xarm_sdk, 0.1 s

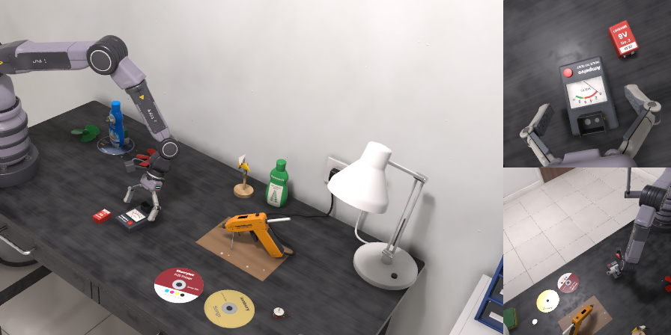R 392 -264 32, -40 -30 -87, -60 80 0, 92. Camera 380 -1561 1060, 20 81 -55, 98 -17 10
arm.set_servo_cartesian([392.2, -263.8, 32.4, 179.9, -30.1, -142.8])
arm.set_gripper_position(850)

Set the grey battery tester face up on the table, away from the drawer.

arm.set_servo_cartesian([390.3, -265.8, 19.4, 180.0, -30.1, -142.8])
